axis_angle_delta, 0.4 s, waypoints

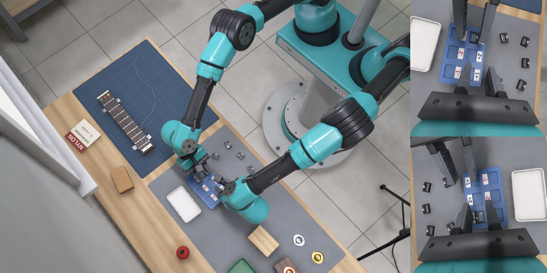R 772 -2 56, 2 66 -75, 100 -2 0, 28. L 752 79 51, -2 -69 -72, -100 3 0, 30. Camera 1003 344 1482, -22 -29 -93, -73 68 -4

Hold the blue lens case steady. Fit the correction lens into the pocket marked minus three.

right position: -0.3 -0.2 -2.1; rotation: 0.03 0.03 -1.00 0.4
left position: -0.4 0.0 -2.0
